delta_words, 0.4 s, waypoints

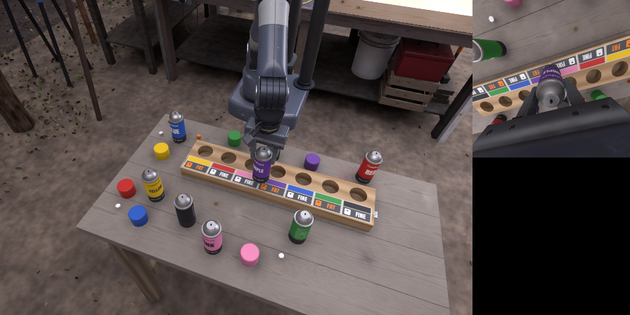R 88 644 568, 0 100 0, -93 0 36, 51. Base. Camera 820, 1 75 66, 100 -2 0

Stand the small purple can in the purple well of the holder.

R right 58 down 10 away 49 tipaway 0 close 9 B500500500
